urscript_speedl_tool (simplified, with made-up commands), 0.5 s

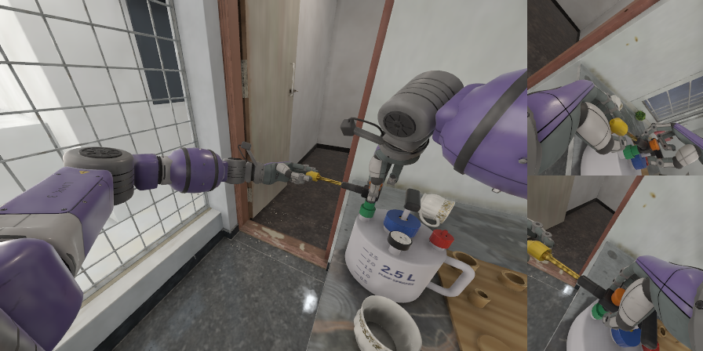R 254 228 350, 0 100 0, 57 0 82, 35, tips 15 22 124, 24 73 125, 6 72 125, -10 40 66. L 132 239 446, 81 -2 -59, -58 -20 -79, 31, tips 15 -24 124, 24 -70 125, 6 -70 125, -10 -40 66. Base. Head 40 28. Camera 448, 0 47 88, 100 0 0

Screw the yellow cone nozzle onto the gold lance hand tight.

right: speedl(in_tool([0.000, 0.000, 0.000, 0.00, 0.00, 0.00]), a=5)
right: rq_move(160)
right: set_thumb([0.000, 0.000, 0.000])
right: set_index([0.000, 0.000, 0.000])
right: set_middle([0.000, 0.000, 0.000])
right: set_ring([0.000, 0.000, 0.000])
left: speedl(in_tool([0.002, -0.008, 0.000, -0.05, -0.01, -0.01]), a=5)
left: rq_move(191)
left: set_thumb([0.000, -0.010, 0.000])
left: set_index([0.000, 0.010, 0.000])
left: set_middle([0.000, 0.008, 0.000])
left: set_ring([0.000, 0.000, 0.000])
set_base([0.000, 0.000, 0.000])
set_head([0.00, 0.00])
